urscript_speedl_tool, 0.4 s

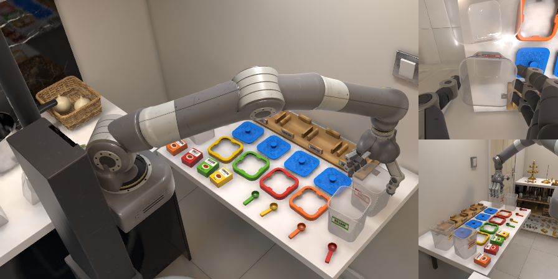R 376 1066 942, 0 100 0, -61 0 79, 96, tips 0 -62 177, 30 57 178, 0 57 178, -30 57 178. Camera 1193, -8 67 74, 99 11 0

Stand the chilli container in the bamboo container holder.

speedl(in_tool([0.003, 0.013, -0.028, 0.00, 0.00, 0.00]), a=5)
rq_move(119)
set_thumb([0.000, 0.000, 0.000])
set_index([0.000, 0.000, 0.000])
set_middle([0.000, 0.000, 0.000])
set_ring([0.000, 0.000, 0.000])
